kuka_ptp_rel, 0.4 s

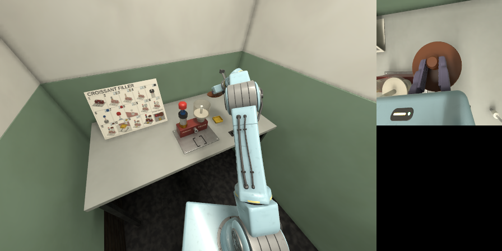R joints -12 47 -27 67 52 58 88, 798 66 207, 57 42 -71, 60 -80 1, 22. Torso joints 436. Base. Head 5 45. Camera 21 192 646, 70 6 -71, 8 -100 0

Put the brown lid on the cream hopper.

PTP_REL {A1 2.97, A2 -9.08, A3 9.20, A4 8.87, A5 -6.01, A6 12.73, A7 -20.97}
GRIP(0.0)
